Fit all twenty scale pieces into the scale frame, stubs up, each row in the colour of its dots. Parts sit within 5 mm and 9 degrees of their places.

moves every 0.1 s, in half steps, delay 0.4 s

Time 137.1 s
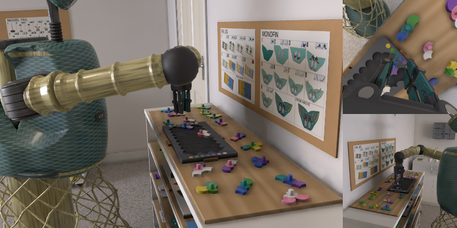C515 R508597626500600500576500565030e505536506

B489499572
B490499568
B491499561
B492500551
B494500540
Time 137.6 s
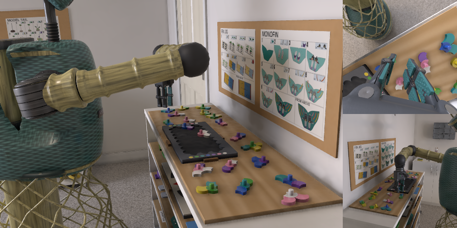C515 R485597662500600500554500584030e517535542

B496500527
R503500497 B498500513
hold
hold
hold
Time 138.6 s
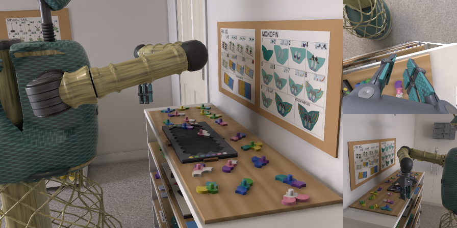C515 R463597683500600500535500594030e519535576

R584494541500472500500e500516508
R595496547500470500500e499516510
R597498547501470498500e498516514
R597500547501470498500e495512517
R597504547501470498500e494514523
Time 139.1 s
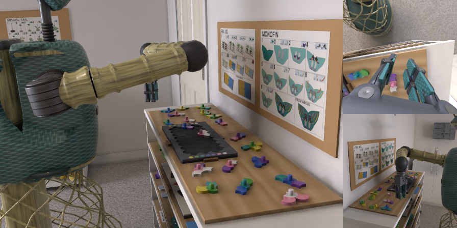C515 R473596687499600500524500597030e519536576

R597512547502468499500e493516525
R591520545502470499500e492522529
R566528532501480498500
R535528518501488498500
R512516508
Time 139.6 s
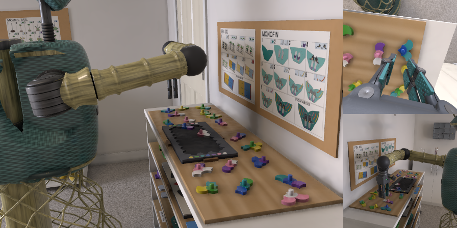C515 R500596700499600500496500600030e518540581

hold
hold
hold
hold
hold
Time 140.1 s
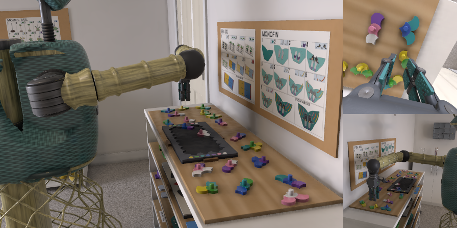C515 R513601706499600500482500598030e516545586

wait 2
R498520508500498500500
R498538514e496524514
R497538510500498500500e499526512
R499526504e500514500
R500520500e501508498
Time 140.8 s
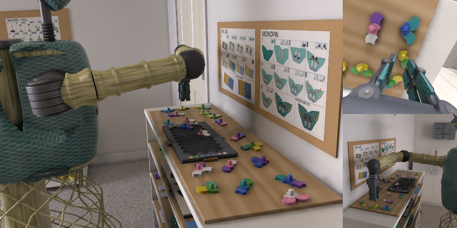C515 R513601706500600500482500598030e516545586

R498520499500500500492e501512498
R500514500e501506498
R500508500500500500474e501504498
R500500500e501500498
Re501502498
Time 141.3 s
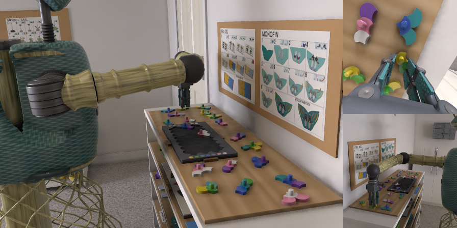C515 R512610708500600500481500598030e516549588

hold
hold
R500492500
R500482500
R500468500
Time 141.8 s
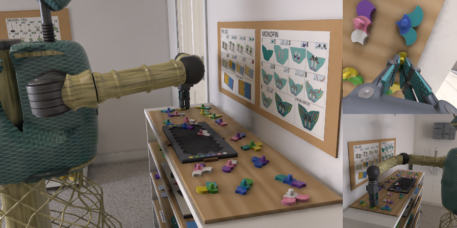C515 R512612708500600500481500598012e516550588

R499460496e500482500
R499460481500504500500e507484483
R500468461500510500500e514484462
R500478425500518500500e526484428
R500488392500524500500e534490399
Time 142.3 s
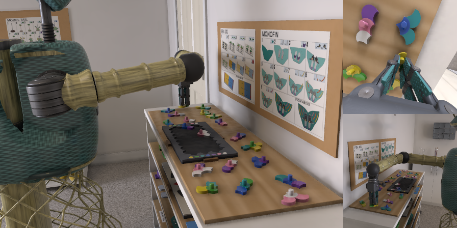C515 R512607707500600500481500598012e516548588

R502494378499528502500e532490382
R501494376498530501500e526492381
R500494378498530501500e519492383
R501496376498530501500e515492378
R501498374497530503500e508492378
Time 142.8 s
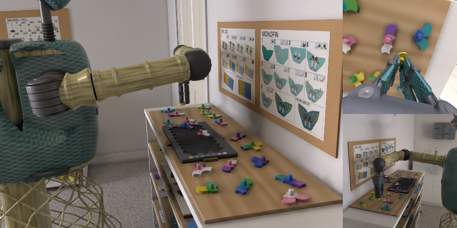C515 R512601692501600501493499600012e521544572

R501496376497530503500e502494376
R501498376498530501500e496498379
R501498376498528501500e490500377
R501498376498528501500e483498379
R500498378498530501500e476494375
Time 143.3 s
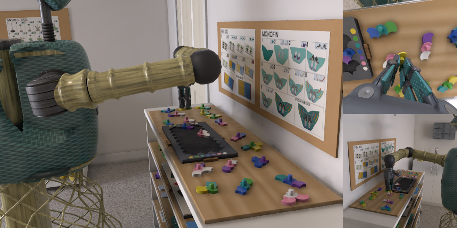C515 R512600655500600501524499597012e526541539

R500500378498530501500e469500376
R500500378499530502500e461502376
R500500378500530500500e453504373
R501500376498530499500e447508376
R501502376498528501500e439504382
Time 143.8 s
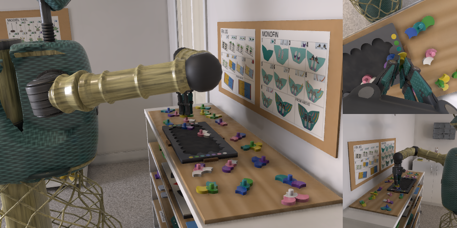C515 R512599624500600500547499588012e522541505

R501504376498528501500e431506382
R500504378498530501500e424514382
R501504376498530501500e416512388
R501504376498530501500e409512392
R500504378498530499500e402514397
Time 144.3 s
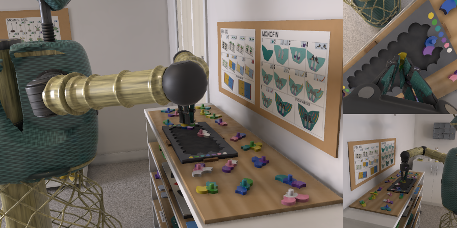C515 R511599591500600501569499572012e508542470

R500506378498530499500e396522401
R500506384498528499500
R500506417498520501500
R500506454498510501500
R502516484498504499500
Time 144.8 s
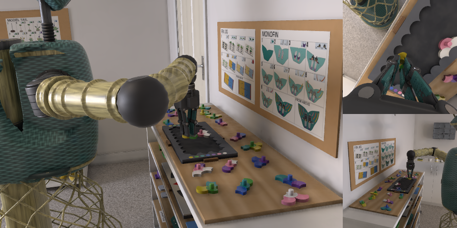C515 R511601553500600500588499548012e484546440

R501526496500502500500
R501520498
R500506500
hold
hold
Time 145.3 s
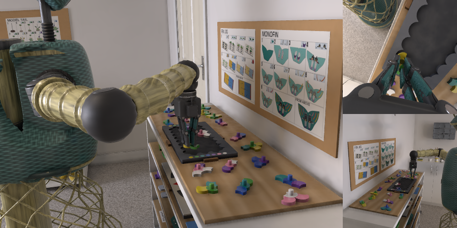C515 R511604538500600500593500536012e467549427

hold
hold
R501498502
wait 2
R498500499
hold
